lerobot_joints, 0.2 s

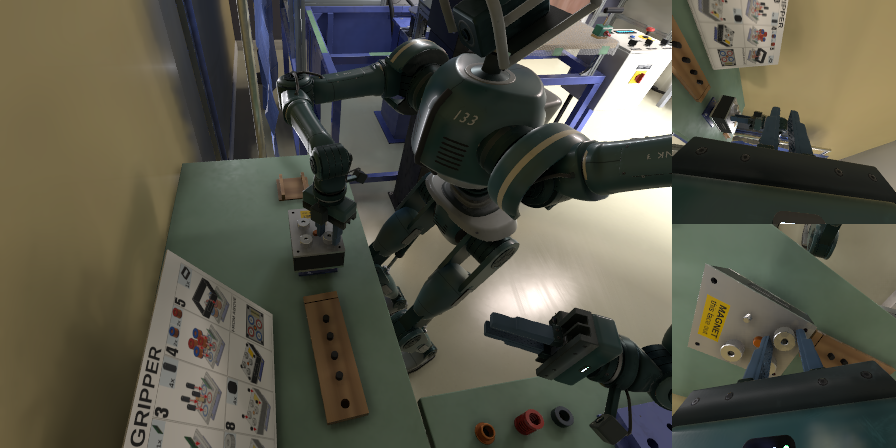R joints 86 11 -87 97 -93 92 -122, 394 33 127, -1 1 -100, -48 88 2, 34. L joints 6 138 -69 120 -121 -83 117, 314 407 301, 74 -67 0, -1 -1 100, 13. Torso joints 365. Base. Camera 620 505 728, -31 -61 -73, -91 41 4
{"right_j1.pos": 86.4, "right_j2.pos": 10.8, "right_j3.pos": -86.9, "right_j4.pos": 97.4, "right_j5.pos": -92.5, "right_j6.pos": 92.1, "right_j7.pos": -122.2, "right_grip.pos": 31, "left_j1.pos": 5.6, "left_j2.pos": 138.1, "left_j3.pos": -68.5, "left_j4.pos": 120.2, "left_j5.pos": -121.1, "left_j6.pos": -82.9, "left_j7.pos": 117.1, "left_grip.pos": 12, "t1.pos": 364.8, "forward.pos": 0.0, "left.pos": 0.0, "turn_left.pos": 0.0}

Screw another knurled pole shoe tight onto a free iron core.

{"right_j1.pos": 86.8, "right_j2.pos": 10.5, "right_j3.pos": -87.4, "right_j4.pos": 96.9, "right_j5.pos": -91.9, "right_j6.pos": 92.1, "right_j7.pos": -151.4, "right_grip.pos": 31, "left_j1.pos": 5.6, "left_j2.pos": 138.1, "left_j3.pos": -68.5, "left_j4.pos": 120.2, "left_j5.pos": -121.1, "left_j6.pos": -82.9, "left_j7.pos": 117.1, "left_grip.pos": 12, "t1.pos": 364.8, "forward.pos": 0.0, "left.pos": 0.0, "turn_left.pos": 0.0}
